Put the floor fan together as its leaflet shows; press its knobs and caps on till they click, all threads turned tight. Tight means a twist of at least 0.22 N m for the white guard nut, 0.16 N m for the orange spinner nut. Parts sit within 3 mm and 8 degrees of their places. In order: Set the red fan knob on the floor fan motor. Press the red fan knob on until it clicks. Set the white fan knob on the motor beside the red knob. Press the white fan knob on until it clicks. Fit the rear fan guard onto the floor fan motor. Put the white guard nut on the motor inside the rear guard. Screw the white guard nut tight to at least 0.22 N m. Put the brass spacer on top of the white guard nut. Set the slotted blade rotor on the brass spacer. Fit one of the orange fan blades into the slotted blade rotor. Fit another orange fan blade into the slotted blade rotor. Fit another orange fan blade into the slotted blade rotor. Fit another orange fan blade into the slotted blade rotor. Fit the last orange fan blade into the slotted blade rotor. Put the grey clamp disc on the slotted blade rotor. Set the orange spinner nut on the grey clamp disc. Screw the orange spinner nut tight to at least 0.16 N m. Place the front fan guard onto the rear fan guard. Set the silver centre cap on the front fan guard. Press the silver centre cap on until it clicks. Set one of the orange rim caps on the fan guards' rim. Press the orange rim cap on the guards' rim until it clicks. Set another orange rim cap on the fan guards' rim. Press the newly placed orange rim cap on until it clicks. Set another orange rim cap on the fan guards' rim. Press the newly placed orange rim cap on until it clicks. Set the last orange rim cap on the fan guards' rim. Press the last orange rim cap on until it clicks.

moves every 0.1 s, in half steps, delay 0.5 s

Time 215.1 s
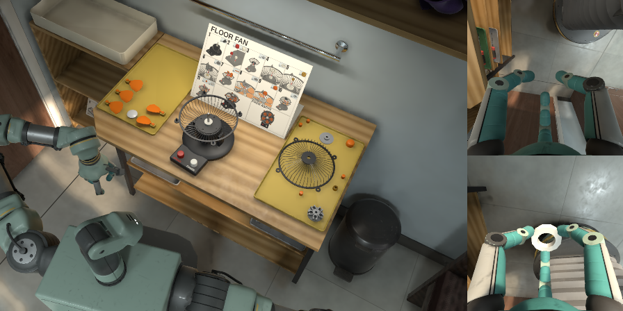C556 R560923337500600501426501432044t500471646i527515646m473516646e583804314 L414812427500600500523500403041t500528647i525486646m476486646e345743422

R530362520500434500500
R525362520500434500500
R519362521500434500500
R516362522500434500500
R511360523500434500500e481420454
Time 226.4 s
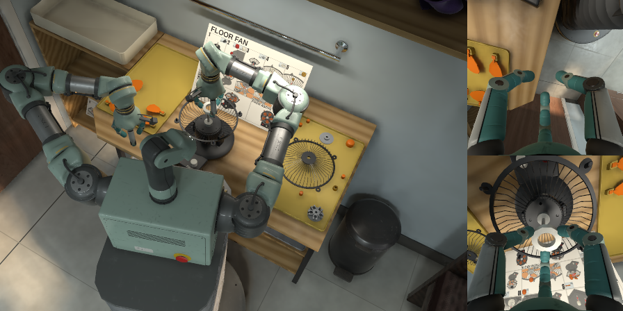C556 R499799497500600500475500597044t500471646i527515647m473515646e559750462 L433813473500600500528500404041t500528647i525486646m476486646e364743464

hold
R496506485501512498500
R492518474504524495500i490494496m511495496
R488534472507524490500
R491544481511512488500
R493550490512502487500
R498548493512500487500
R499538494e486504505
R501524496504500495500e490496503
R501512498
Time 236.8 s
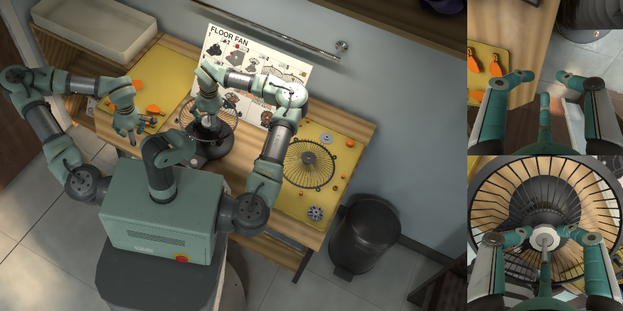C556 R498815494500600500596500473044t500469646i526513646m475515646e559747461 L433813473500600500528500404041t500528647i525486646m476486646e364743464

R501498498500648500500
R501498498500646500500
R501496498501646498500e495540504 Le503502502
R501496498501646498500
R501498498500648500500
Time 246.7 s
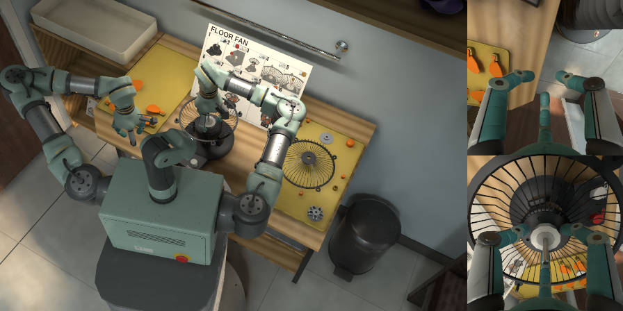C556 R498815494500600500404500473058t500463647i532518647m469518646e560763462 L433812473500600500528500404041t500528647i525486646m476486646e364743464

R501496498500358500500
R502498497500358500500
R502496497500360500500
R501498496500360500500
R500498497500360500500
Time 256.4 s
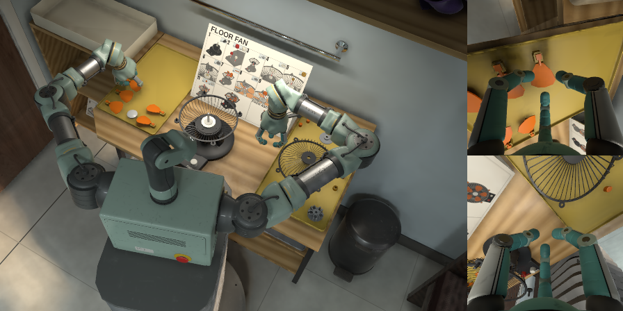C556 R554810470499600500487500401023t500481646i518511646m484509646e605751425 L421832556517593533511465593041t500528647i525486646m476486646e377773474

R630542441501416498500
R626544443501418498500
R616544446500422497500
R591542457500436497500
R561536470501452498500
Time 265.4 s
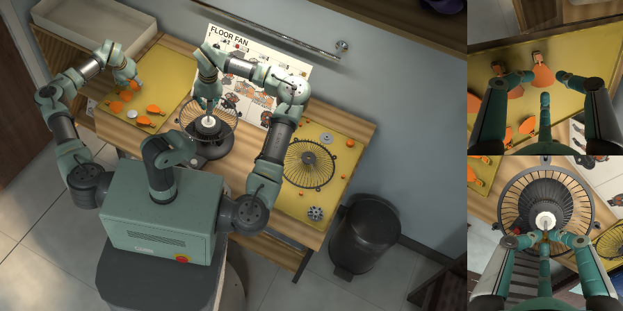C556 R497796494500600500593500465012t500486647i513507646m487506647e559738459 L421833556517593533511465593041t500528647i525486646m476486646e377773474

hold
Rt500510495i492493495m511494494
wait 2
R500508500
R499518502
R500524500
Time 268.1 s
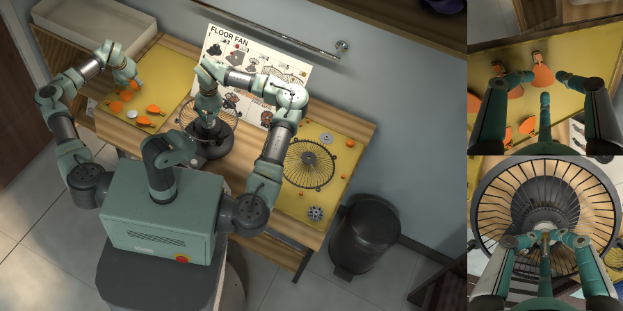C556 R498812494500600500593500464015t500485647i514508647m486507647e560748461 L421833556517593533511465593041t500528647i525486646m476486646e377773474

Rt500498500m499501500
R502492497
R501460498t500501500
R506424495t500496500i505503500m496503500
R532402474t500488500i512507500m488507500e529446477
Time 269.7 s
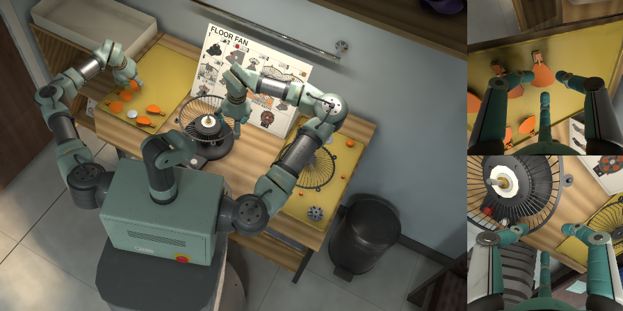C556 R522799475500600501593501464061t500461646i533519646m467519646e586741444 L422832556517593533511465593041t500528647i525486646m476486646e377773474

R615548403
R615548403
R615548403498502499500
R615546406
R611548408
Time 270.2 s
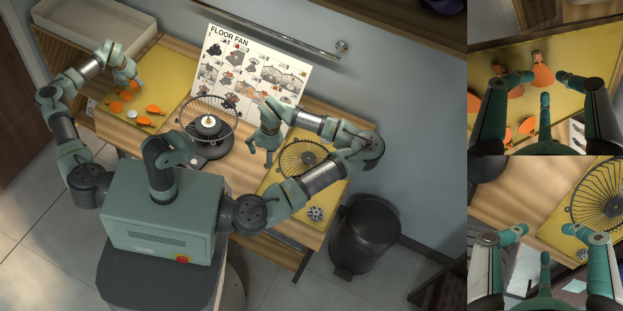C556 R548810454500600500593500463061t500461646i533519646m467519646e609749417 L422832556517593533511465593041t500528647i525486646m476486646e377773474

R605550413
R581546430
R555538451
R530526475
R517516487
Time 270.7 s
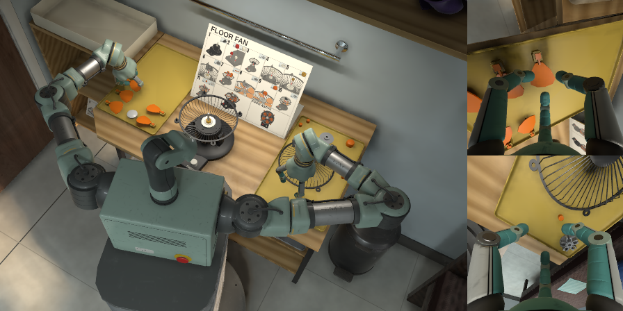C556 R574821433499600500592501462061t500461646i533519646m467519646e620759379 L422832556517593533511465593041t500528647i525486646m476486646e377773474

R507506493
R501502496500502500500
hold
hold
R498496499
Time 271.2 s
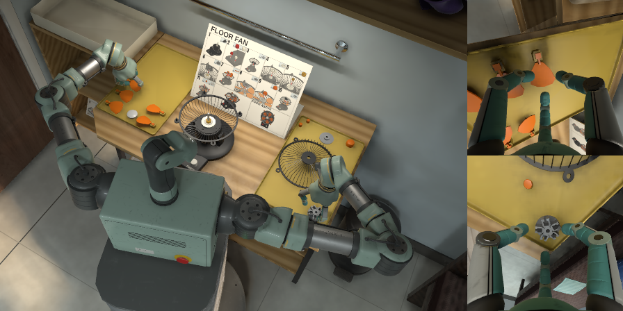C556 R591831419499600500592500461061t500461646i533520646m467519646e617765354 L422832555517593533511465593041t500528647i525486646m476486646e377773474

hold
hold
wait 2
R496498499
hold
hold
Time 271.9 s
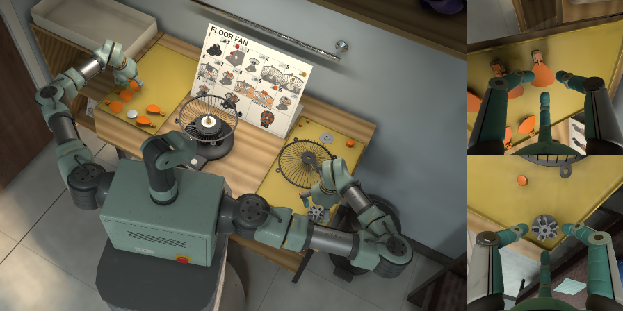C556 R592832418500600500592500461061t500461646i533520646m467519646e617765353 L422832556517593533511465593041t500528647i525486646m476486646e377773474

R498496499
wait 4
R498498499
hold
hold
R500514500501498498500
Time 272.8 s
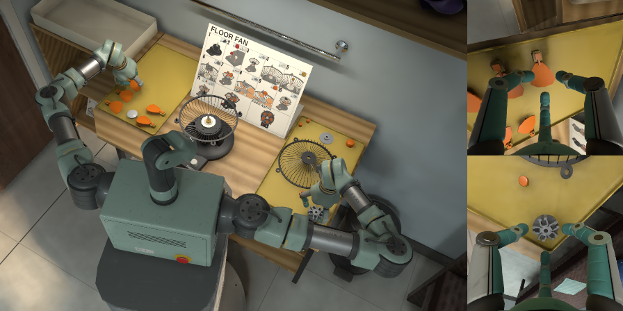C556 R592832418500600500592500461061t500461646i533520646m467519646e617765353 L422832556517593533511465593041t500528647i525486646m476486646e377773474

R500528500501496498500
R500536500
R500530500
R500522500500498500500
R498512499
R498504499
R498500499t500504500i497498500m503498500
R498498499500502500500t500505500i496498500m504498500
Rt500505500i496498500m504498500
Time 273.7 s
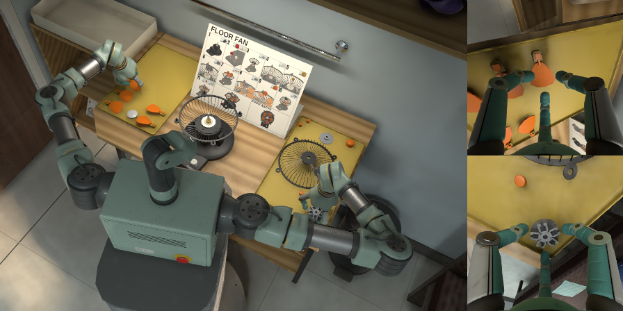C556 R592837419500600500593500462061t500461646i533520646m467519646e617765354 L422832556517593533511465593041t500528647i525486646m476486646e377773474

Rt500505500i496498500m504498500
Rt500505500i497498500m504498500
Rt500499500i496498500m501499500
Rt500504499i495497499m505496499
Rt500509497i489493496m512492496
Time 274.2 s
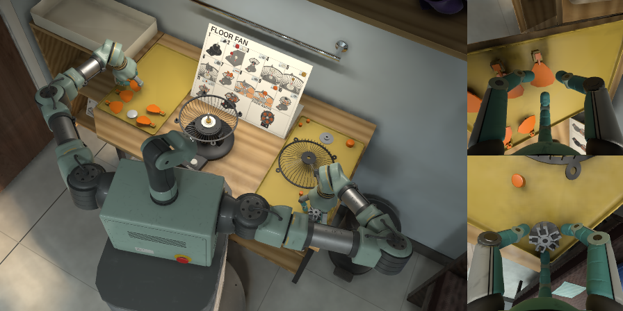C556 R592839419500600500593500463056t500464646i531518646m469518646e617765355 L422832556517593533511465593041t500528647i525486646m476486646e377773474

Rt500515495i485491494m517490493
Rt500513496i486492495m515491494
hold
hold
Ri487493495
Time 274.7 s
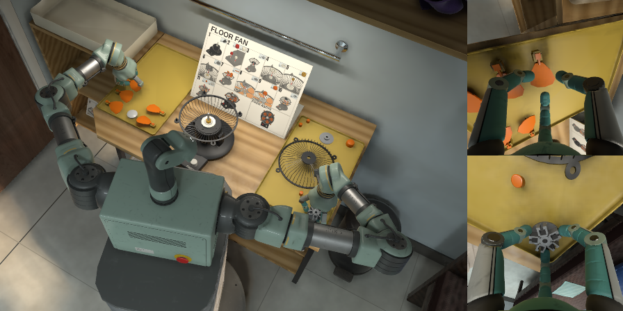C556 R592839419500600500593500462049t500467647i528516646m471517647e617765355 L422832556517593533511465593041t500528647i525486646m476486646e377773474

hold
Rm513493495
hold
R497492500
R483470510
R464444526
R431432551
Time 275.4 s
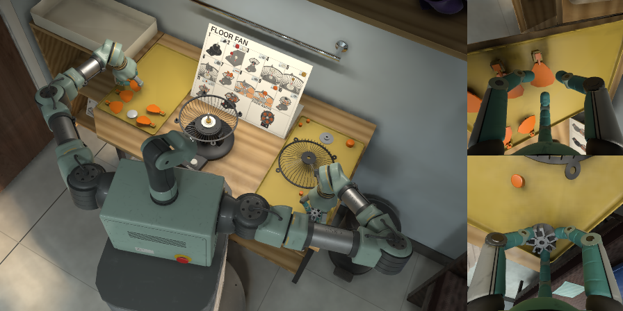C556 R592839419500600500593500462036t500474645i522513645m477513645e617765355 L422832556517593533511465593041t500528647i525486646m476486646e377773474

R405432572
R386438585e509464672 Le506502505
R383440590e495454684
R381440589
R382440587
R382440587
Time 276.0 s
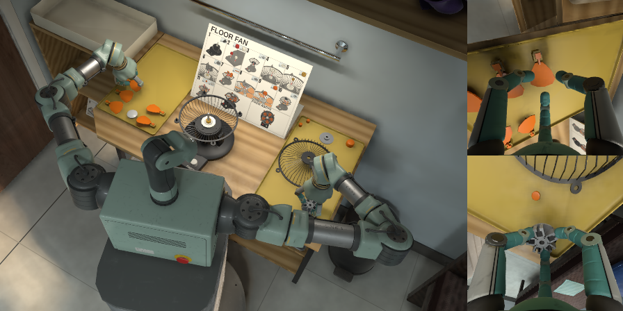C556 R585831424500600500593500462036t500474645i522513645m478513645e618764361 L422832555517593533511465593041t500528647i525486646m476486646e377773474

R382440587
R383440590
R383440590
R383440590
R382442587502498501500
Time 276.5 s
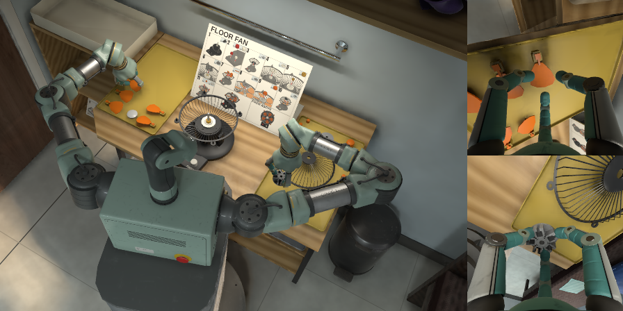C556 R559818444501600500593499462036t500474645i522513645m478513645e616755399 L422833556517593533511465593041t500528647i525486646m476486646e377773474

R382444587
R382448587
R383450590
R388456586
R408472569
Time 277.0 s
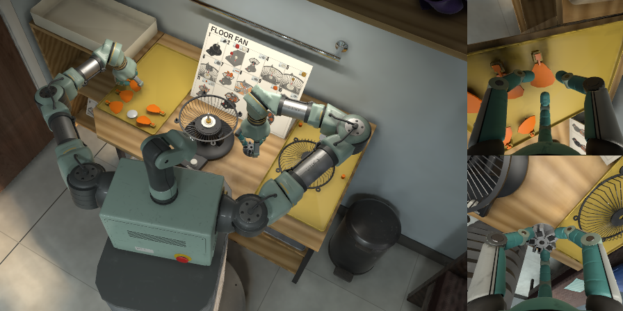C556 R533805464500600499592499462036t500474645i522513645m478513645e599745432 L422833556517593533511465593041t500528647i525486646m476486646e377773474

R435488549
R463500527
R481500516
hold
hold
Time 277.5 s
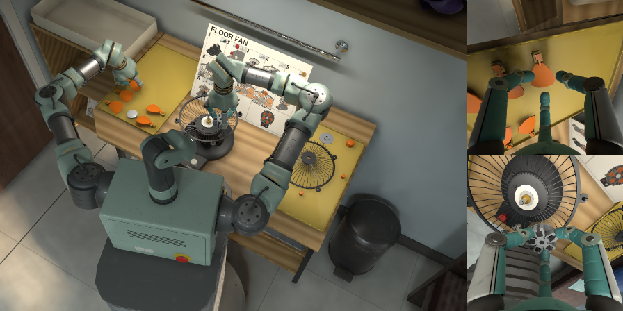C556 R507795484500600499593500463036t500474645i522513645m478513645e573737452 L421833556517593533511465593041t500528647i525486646m476486646e377773474

R501498498
hold
hold
hold
R502498497i487494494m514494494
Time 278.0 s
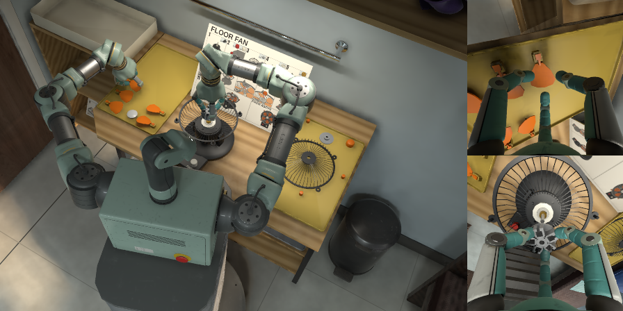C556 R500795490500600500593500463036t500474645i522513645m478513645e562736457 L421832556517593533511465593041t500528647i525486646m476486646e377773474

R504498495
hold
R504498495
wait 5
R501506508
R499512519
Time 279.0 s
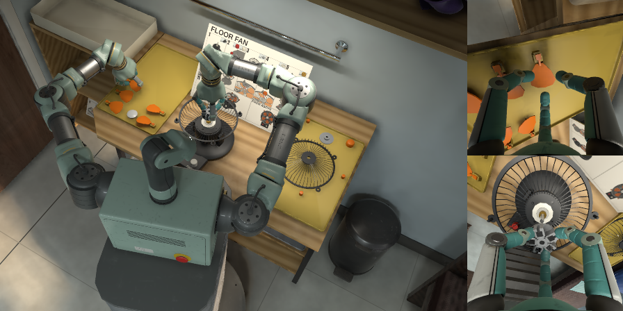C556 R500795490500600500593500463036t500474645i522513645m478513645e562736457 L421833556517593533511465593041t500528647i525486646m476486646e377773474

R497518528
R497518525
R498516516
R499514504
R501512498
R501514496
hold
R502506497
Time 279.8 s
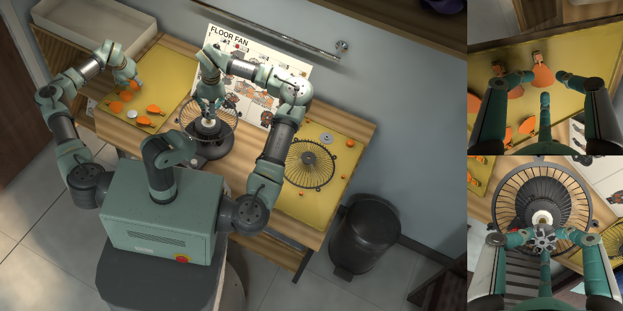C556 R499798494500600500593500463036t500474645i522513645m478513645e560738458 L421833556517593533511465593041t500528647i525486646m476486646e377773474

hold
hold
hold
R502514497t500516494i479489489m521490490 L505510494
R502530497t500519492i476488486m524488487 L507522490500498500500
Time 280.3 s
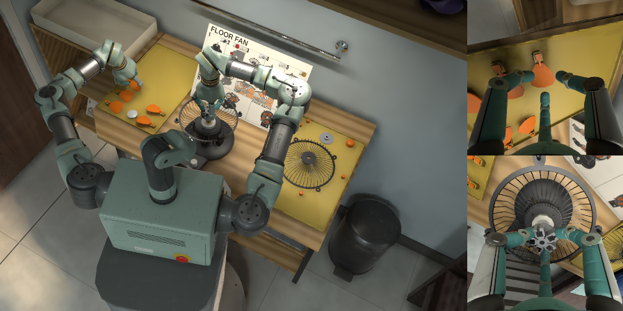C556 R499801495500600500593500463036t500474645i522513645m478513645e560740459 L421833556517593533511465593041t500528647i525486646m476486646e377773474

R502542497i475487486 L507530490
R502540497t500514494i481490491m519490491 L505524494
R502528497t500504499i493496498m507497498 L502516497
Rt500499500i501500500m500501500 L501508496
Rt500498500i502501500m498501500 L501502496
Rt500497500i503502500m497502500 Lt500495500i497502500m503502500
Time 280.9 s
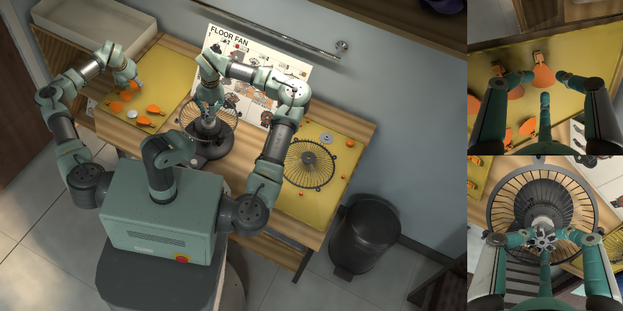C556 R499804495500600500593500463034t500475645i522513645m478513645e560742460 L422834555517593533511465593041t500528647i525486646m476486646e377774474

Rt500496500i503502500m496502500 L501500498i496502500m499500500
R502494497t500491501i506504501m492505501 L501500498500502503500t500495500
R502464497t500490501i506503501m491506501 Lt500496499i496502499m505502499
R510430497t500497501i501501501m495503502 Lt500494497i494504497m509504497
R546416494t500502501m500499501 L502500497500500500500
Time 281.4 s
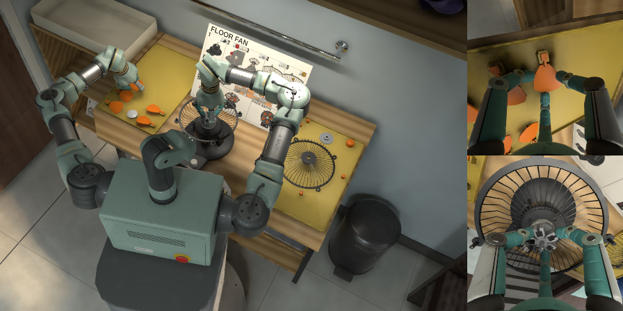C556 R499809495500600500593500463038t500473646i524514645m477514645e560746460 L422838555517593533510465593040t500528647i524486646m476486646e377776474

R591428490t500504500i499499500m503498500 Lt500493497i493504497m508505497
R631456486t500502500m503498500 Lt500493498i493504498m508505498
R648478487 L502498497t500491497i492504497m509506497
R652500485 L502492497i491505496m510506496
R649512485498498499500 L501486498t500490496i490506495m511507495
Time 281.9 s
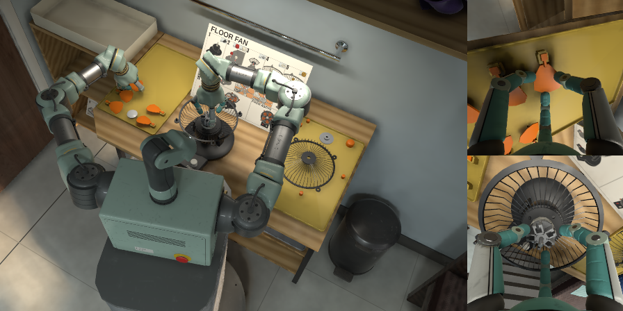C556 R499805495500600500593500463056t500463646i530517646m469519646e560742459 L422838555516593533511465593036t500525647i522487646m476487646e377776474

R645528484 L501478498500498500500t500489496i488506495m513508495
R642540485 L504470495500500500500t500488495i487507494m514508494
R641552484 L518458479498508503500t500487495i486508494m515509493
R639556485500498500500 L538446458494518508500t500486495i485508493m516510493
R639558485 L563436434491530513500t500486494i484509492m517510492
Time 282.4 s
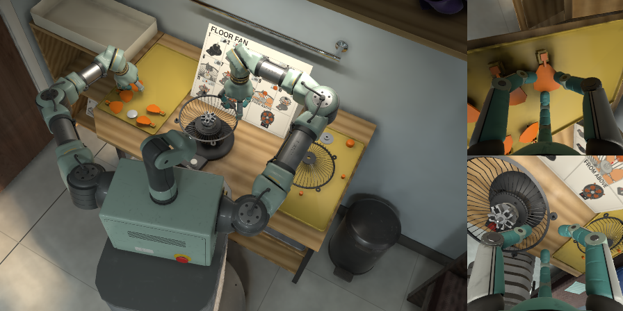C556 R525795493500600500593501463050t500467647i529516646m471516647e579736447 L422838555516593533511465593034t500525646i521488646m478487646e377776474

R641556486 L580432417487540515500t500485494i483510492m518511491
R641556486 L591430405484546515500t500484493i482510491m519512490
R637556491 L593428402484548515500t500483493i481511490m520513490
R635556509501498498500 L593430402482548514500t500483492i480512489m521513489
R629558527 L592430404483548513500t500482492i479512489m522514488
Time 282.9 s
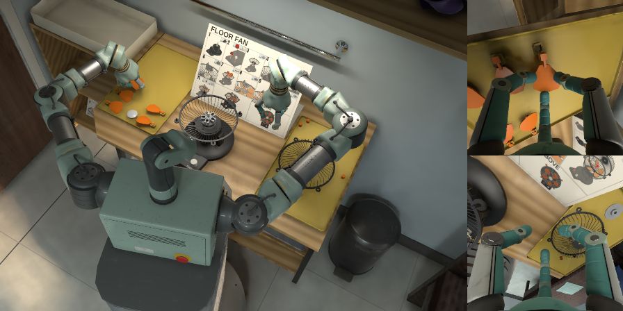C556 R556805490500600500593500464050t500467647i529516646m472516647e597742432 L425832552516594531515467593033t500524646i521488646m478486646e377772474

R621560544 L592430404483548510500t500481491i478513487m523514487
R608562549 L592432404481550509500t500480491i477513487m524515486
R585556542 L592434401481550506500t500479490i476514486
R559548531 L593436399481550506500t500481491i478512488m522514487
R530528517 L594442398480550503500t500484493i481511490m519513490
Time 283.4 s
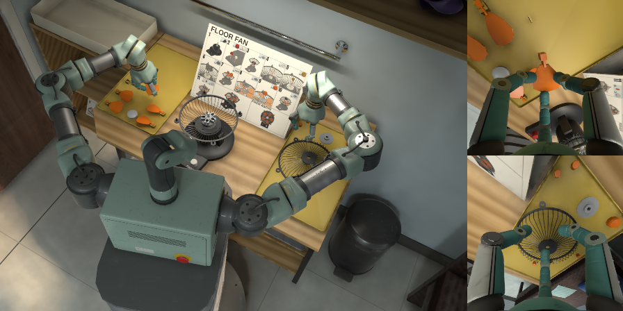C556 R587818489499600499594500465050t500467647i529516646m472516647e607750421 L444817532513598516548480585033t500524646i521488646m478486647e382760478

L597448397482548501500
R499498502 L597454397481548499500
L595460396481548499500
L589470404480548497500
R497496498 L578488416479546495500
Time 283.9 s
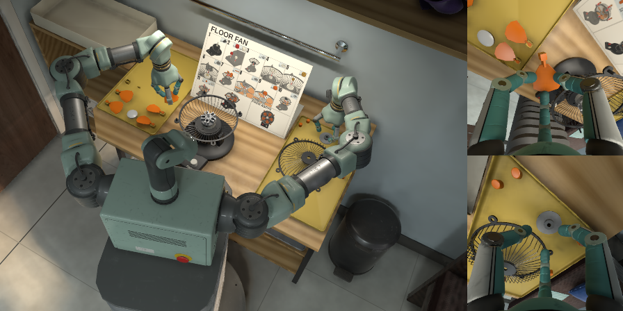C556 R610831498500600499594500465050t500467647i529516646m472516647e603758429 L465803511509600499577494563033t500524646i521488646m478486647e395748482

L552512446482538494500
L523532472486528495500
L502534494492516497500
R497496498500498500500 L497526498
R497496498
